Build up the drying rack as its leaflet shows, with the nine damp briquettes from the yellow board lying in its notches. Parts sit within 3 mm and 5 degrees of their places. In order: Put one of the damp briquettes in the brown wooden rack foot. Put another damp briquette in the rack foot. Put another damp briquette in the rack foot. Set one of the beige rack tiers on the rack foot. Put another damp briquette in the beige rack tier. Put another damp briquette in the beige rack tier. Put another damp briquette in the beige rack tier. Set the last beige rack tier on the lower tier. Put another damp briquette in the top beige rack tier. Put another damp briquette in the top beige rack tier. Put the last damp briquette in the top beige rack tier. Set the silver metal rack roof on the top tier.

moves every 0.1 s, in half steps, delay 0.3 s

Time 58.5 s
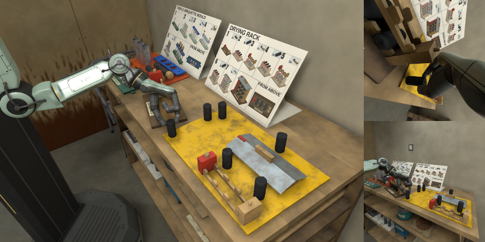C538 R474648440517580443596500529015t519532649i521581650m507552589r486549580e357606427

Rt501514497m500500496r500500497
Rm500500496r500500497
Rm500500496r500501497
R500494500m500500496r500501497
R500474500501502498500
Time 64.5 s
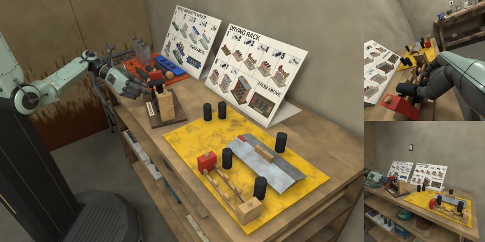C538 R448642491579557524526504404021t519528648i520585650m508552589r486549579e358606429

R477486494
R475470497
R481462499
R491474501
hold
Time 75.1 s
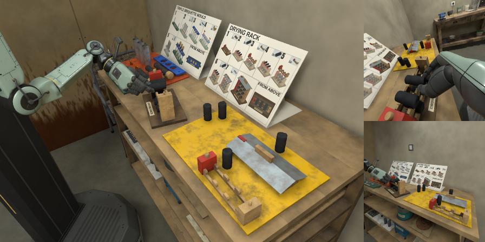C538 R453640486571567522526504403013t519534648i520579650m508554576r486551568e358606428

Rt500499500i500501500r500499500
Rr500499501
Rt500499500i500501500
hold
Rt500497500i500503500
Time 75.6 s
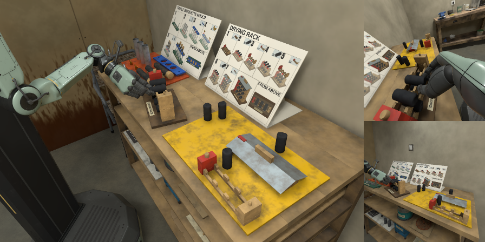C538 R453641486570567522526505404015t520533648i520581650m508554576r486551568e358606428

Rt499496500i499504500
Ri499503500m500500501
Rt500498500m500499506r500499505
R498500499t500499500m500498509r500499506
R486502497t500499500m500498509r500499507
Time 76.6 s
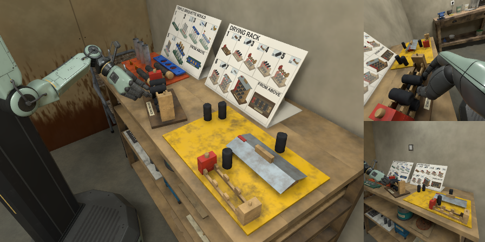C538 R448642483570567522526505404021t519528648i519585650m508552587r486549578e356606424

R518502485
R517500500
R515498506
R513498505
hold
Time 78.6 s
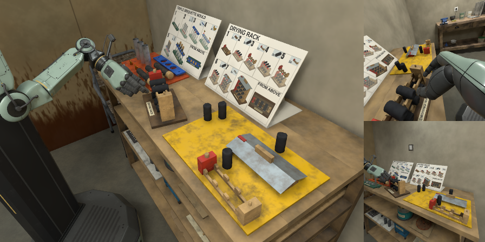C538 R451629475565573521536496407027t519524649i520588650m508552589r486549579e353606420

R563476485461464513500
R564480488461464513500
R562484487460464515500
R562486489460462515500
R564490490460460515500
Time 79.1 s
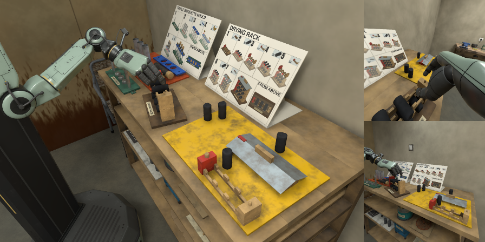C538 R467622471547588511566474430028t519524649i520589650m508552589r486549579e357606427

R564494490458460514500
R566496490458460516500
R567500491458460516500
R570506490456458516500
R570514490455458517500
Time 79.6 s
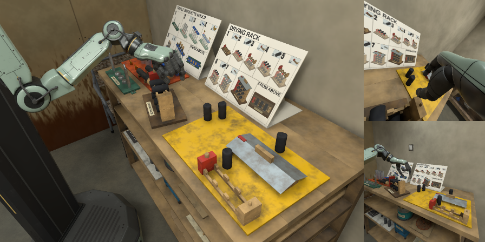C538 R484620466531594489590467473028t519524649i520589650m508552589r486549579e369605434

R570526490454456519500
R570538490454456519500
R557548491460460515500
R540556496465466513500
R522552498475474510500
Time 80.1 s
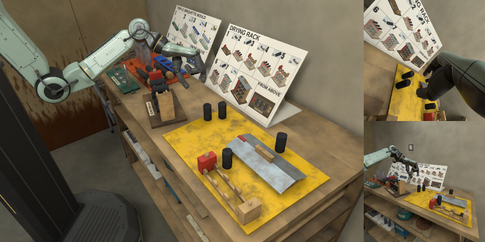C538 R504625462524588460596484523028t519524649i520589650m508552589r486549579e386601440

R508542501483482506500
R502526501490490503500
R499510502
hold
hold
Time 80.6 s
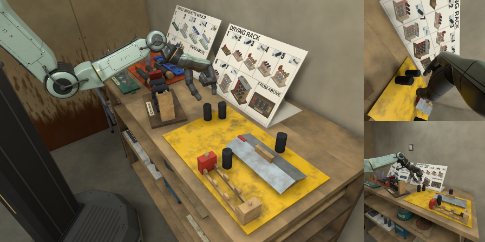C538 R510636461527580446589500545028t519524649i520589650m508552589r486549579e391599441

hold
R498520499
R499538497500498500500
R499544497
R500540500
R499530502
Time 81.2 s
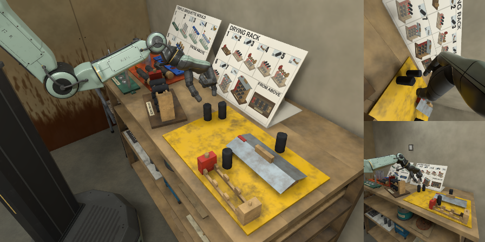C538 R509640461527580446589500545028t519524649i520589650m508552589r486549579e390600441

R499520502
R498510499
hold
hold
Rt501503500i500497500
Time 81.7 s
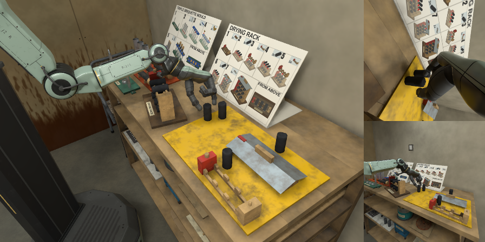C538 R510648461527580446589500546028t519524649i520589650m508552589r486549579e389600440

Rt500506500i500494500
Rt500509500i500491500
Rt500511500i501493500
Rt500505500i501493500
Rt500499500i500496500
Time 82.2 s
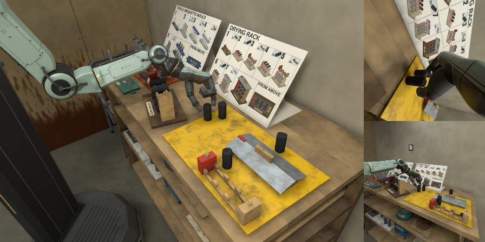C538 R509648461528580446589500546020t519529649i520584650m508552589r486549579e389600440

Rt501503499i501492498m500500499
Rt501510497i501488496m500500497r500500497
Rt501516496i502486496m500500496
Rt502516496m500500496r500500496
Ri502486496m500500496r500500497
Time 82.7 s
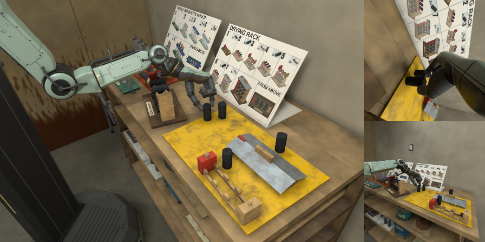C538 R509648461528580446589500546014t519532649i520578650m508552588r486549579e389600440

Rm500500496r500500497
Rm500500496r500501497
R500496500
R498478499505504498500m500500496r500501497
R494456500513510494500
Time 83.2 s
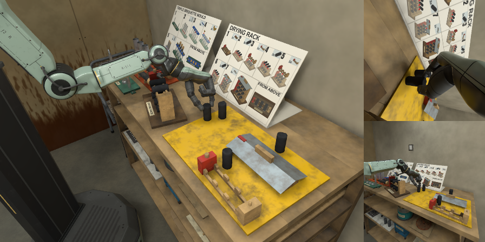C538 R509648461528580446589500546013t519533648i521578650m508552581r486549573e389600440

R480438501526522486500m500501497r500501497
R465428502540534479500
R452434503547538477500
R445446505550540476500m500501499r500501498
R442462506550540476500
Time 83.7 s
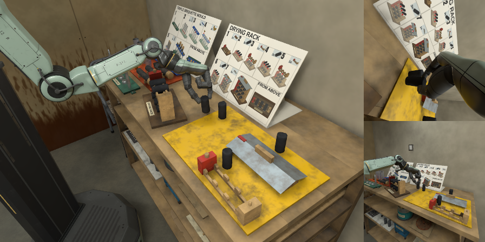C538 R505636461529586459594483529013t520533648i521578650m509553577r486551569e383602438

R444472507547538477500
R447480506544536480500
R446486508542536479500
R446490508540534479500
R446494508539534480500
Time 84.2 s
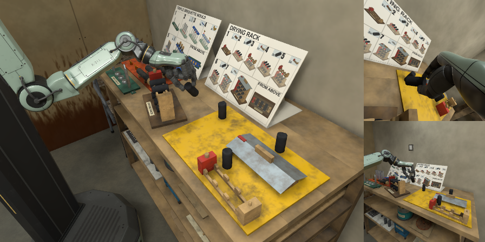C538 R490625464539591489589459481014t520533648i521578650m509554576r486551567e366605432

R446496508539534480500
R446500508539532480500
R445504509539530480500
R445508511539532482500
R443514511539532482500
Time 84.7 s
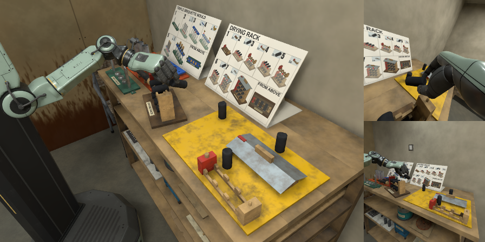C538 R476623467557582507567459439014t519533648i521578650m509554576r486551567e355606425

R443520511539532482500
R446526512537530482500
R452534510533526485500
R463536508528520489500
R479534505518516492500
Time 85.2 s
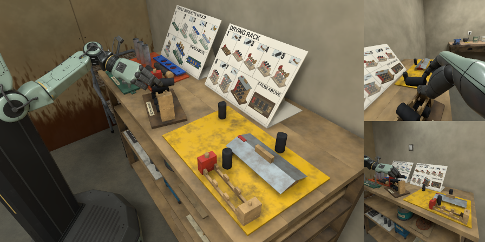C538 R461626471574565515538477410014t519533648i521578650m509554576r486551567e352606420

R490524503510510495500
R497512501
R500504500502500501500
hold
hold
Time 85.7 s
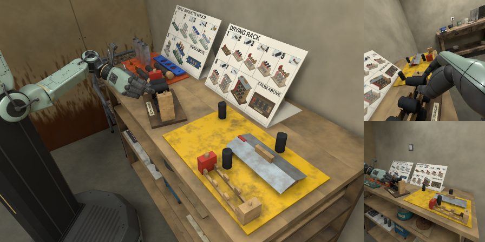C538 R456633472581556515525489404014t519533648i521578650m509554576r486551567e353606420

R500514500499500502500
R502528501
R502532501
R500530500
R498522499
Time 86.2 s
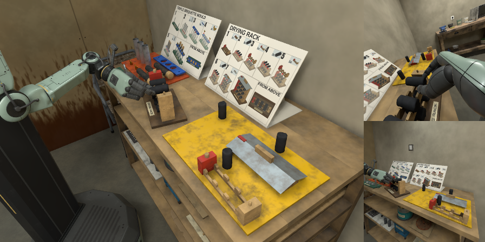C538 R456636472581557515525490404014t519533648i521578650m509554576r486551567e353606420

R498514499t501512497i501490497
Rt500504499i500496499
Rt500499500i500501500
hold
R500500500t500499500i500501500
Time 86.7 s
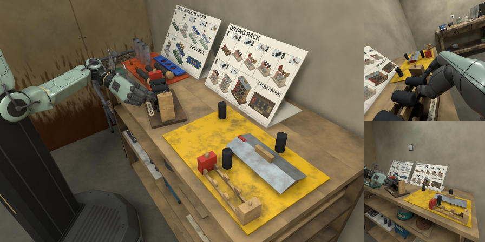C538 R456641472581557515525490404014t519533648i520578650m509554576r486551567e353606420

hold
Rt501497500i500503500
Rt500496500i499504500
Ri499503500
Rt500499500m500499503r500499503
R498500499i500501500m500498508r500498507
R486498497m500498509r500497508
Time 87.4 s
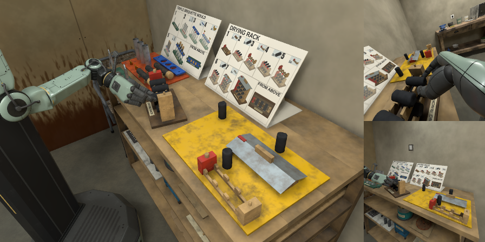C538 R456641472581557515525490404021t519528648i520583650m509554576r486551567e353606420

R476498491m499499508r500498508
R476498478m499500506r500499505
R485498467m500500503r500500504
R500500466m500501502
R513500471
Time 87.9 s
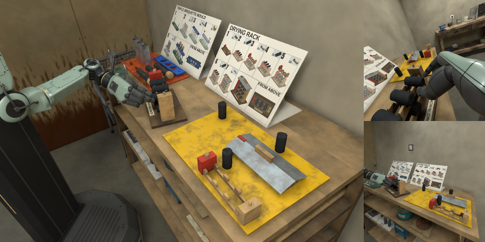C538 R452641470581557515525490404021t519528648i520585650m508552586r486548577e351605416

R516500485m500501501
R516500497
R516500504m500500501
R513500505
R507500503
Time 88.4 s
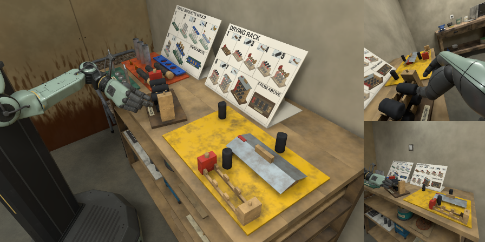C538 R454641464581557516526490404022t519528648i520585650m508552589r486548580e348605414

R500498500
R489494496
R477486494
R475472497
R483462500
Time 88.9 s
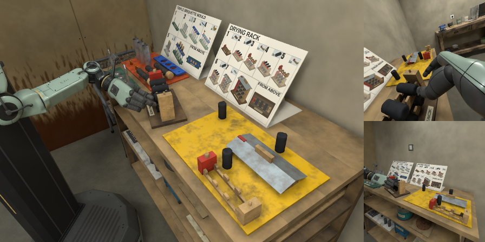C538 R456641464581557515525490404022t519528648i520585650m508552589r486548580e349605415

R491474501
R497492501
hold
hold
R489474496499500502500t500498500i500502500
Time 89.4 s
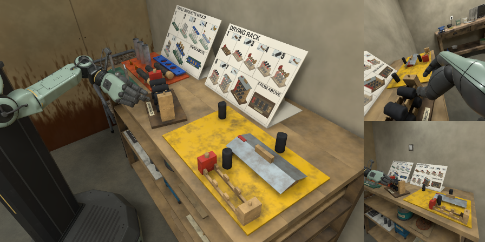C538 R451634464581557515525490404022t519528648i520585650m508552589r486548580e347604412

R478450492495500507500t500495500i500505500
R481452487487496523500t500491500i499508500
R491464484479494539500t500489500i499510500
R504482484476490547500i500508500
R518508485477486551500
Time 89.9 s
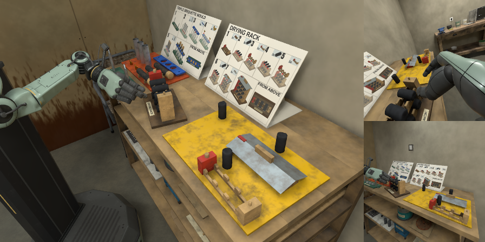C538 R448627463578561514527489404026t519525648i520588650m508552590r486548580e347604410

R528522487478482554500
R533528485482478553500i500501500
R536532484487474553500
R544530480491470552500
R550528476496466550500
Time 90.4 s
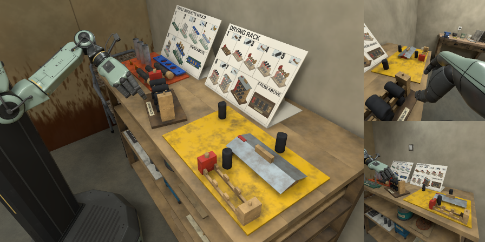C538 R450629458539592506546487412040t519515648i520597650m508552590r486548580e352606422

R555524472500462545500
R559518467505460538500
R561514461507458533500
R568510450511454528500
R575504441513452522500
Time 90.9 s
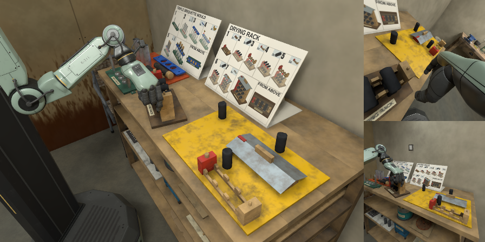C538 R461637451490599507573512432041t519515648i520598650m508552590r486548580e370605432

R582498430516450514500
R585494416517450506500
R585492404518448498500
R583488392517450489500
R582486383515452482500
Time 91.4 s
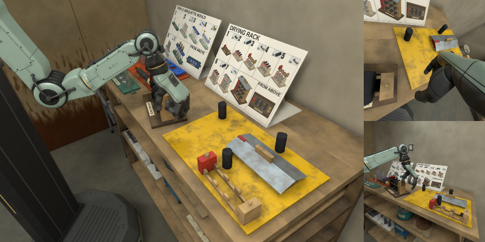C538 R481638435464593508589537474041t519515648i520598650m508552590r486548580e394599428

R576488377511456476500
R568490374506462472500
R558496372503466469500
R550500376500468466500
R539510391497474469500
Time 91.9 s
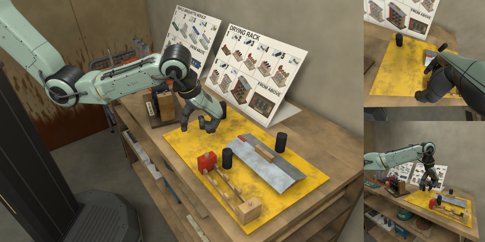C538 R503635403472596506594526522041t519515648i520598650m508552590r486548580e412589410

R529522411496482475500
R517532442496490483500
R509534471495496490500
R503524493498498495500
R502510501
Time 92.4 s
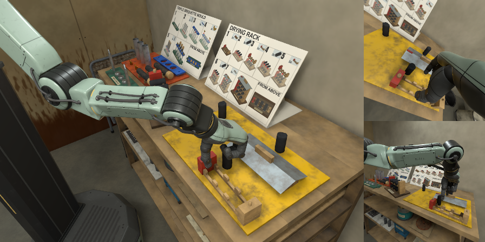C538 R515638373497600501589502545041t519515648i520598650m508552590r486548580e417580394

hold
hold
hold
hold
hold
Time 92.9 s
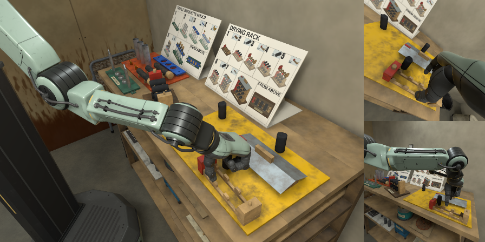C538 R516642370500600500589500547041t519515648i520598650m508552590r486548580e417580394

R499500502
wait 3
R499522502
R499546502
R500558500
R501558498
R500550500
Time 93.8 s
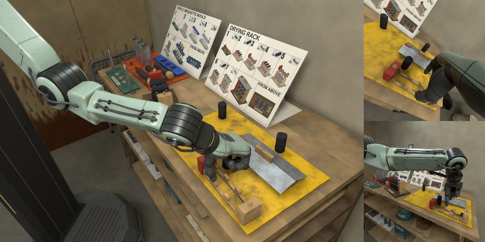C538 R516645371500600500588500547041t519515648i520598650m508552590r486548580e417580394

R500540500
R500528500
R500516500
hold
R500502500
